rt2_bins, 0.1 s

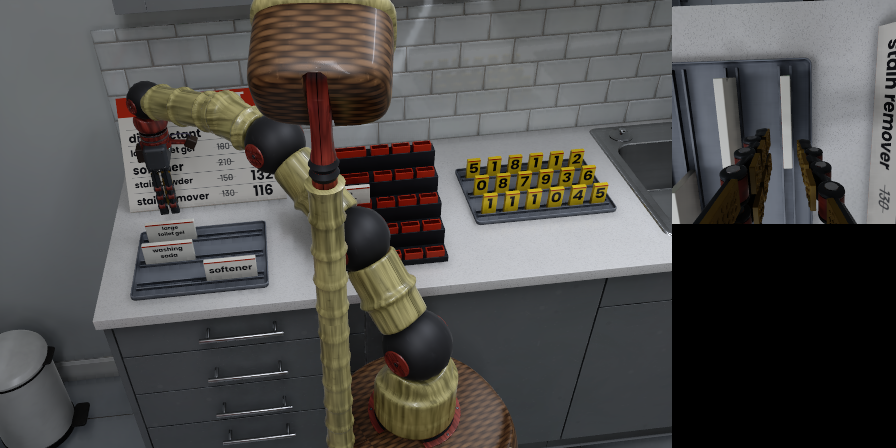R 732 269 132, 0 0 -100, 94 -35 0, 26. Base. Camera -664 486 1142, 70 -33 -63, -45 -89 -3

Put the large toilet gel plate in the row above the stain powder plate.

0 129 130 122 128 128 128 204 128 128 128
